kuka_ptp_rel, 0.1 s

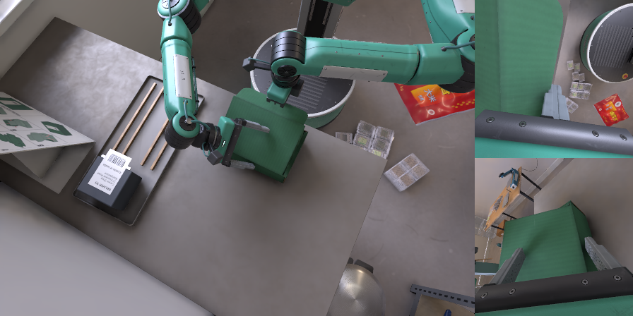R joints 83 11 -77 45 -46 83 -41, 726 34 878, -32 79 -53, 83 -4 -56, 100. L joints 97 23 -88 95 -81 95 -21, 567 46 883, -6 1 -100, -100 7 6, 0. Torso joints 464. Base. Camera 967 138 1588, -26 -19 -95, -41 91 -7

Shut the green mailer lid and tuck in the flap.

R: GRIP(98.4)
L: PTP_REL {A1 -0.36, A2 -0.69, A3 -0.17, A4 -2.03, A5 0.55, A6 0.56, A7 -1.09}
